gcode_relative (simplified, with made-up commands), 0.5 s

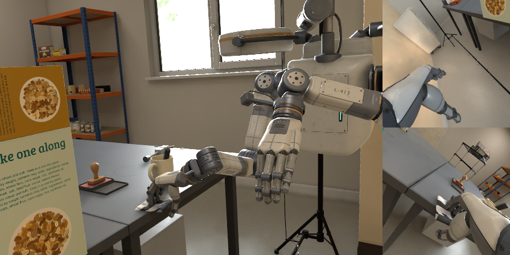R 446 -382 743, 0 -32 -95, 2 -95 32, 57, tips 15 11 125, 22 83 125, 4 84 125, -12 83 121, -28 85 109. L 531 -16 891, 0 0 -100, -100 0 0, 96, tips 15 12 123, 21 -106 124, 4 -106 125, -13 -107 122, -28 -104 102. Camera 1153 202 1136, -82 -54 -17, -54 84 -7

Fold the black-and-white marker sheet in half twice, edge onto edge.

T1 G91 G1 X2.2 Y4.4 Z-0.5 A0.1 B-0.1 C-3.1 S54.7
T1 M100 (index) -1.0 0.1 -0.2
T1 M100 (middle) -0.4 -1.0 1.6
